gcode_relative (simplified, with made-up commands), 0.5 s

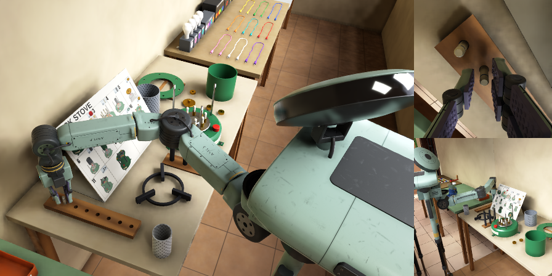R 791 233 56, 0 0 -100, -32 -95 0, 20. Base. Camera 93 538 959, 39 -63 -67, -80 -60 10

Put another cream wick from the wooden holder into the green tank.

G91 G1 X0.0 Y0.0 Z0.0 A0.0 B0.0 C0.0 S0.3
